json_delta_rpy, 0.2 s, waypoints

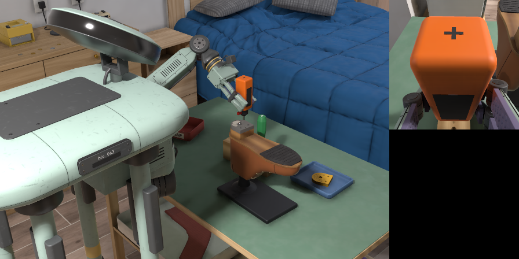R 709 96 228, 3 -83 -56, -100 -4 0, 41. Base. Camera -456 -922 951, 60 65 -47, 72 -69 -4

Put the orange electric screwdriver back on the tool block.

{"arm": {"position": {"x": 0.1, "y": 8.9, "z": -10.2}, "grip": 0.27}, "base": {"forward": -0.1, "left": -0.1, "turn_left": 0.0}}
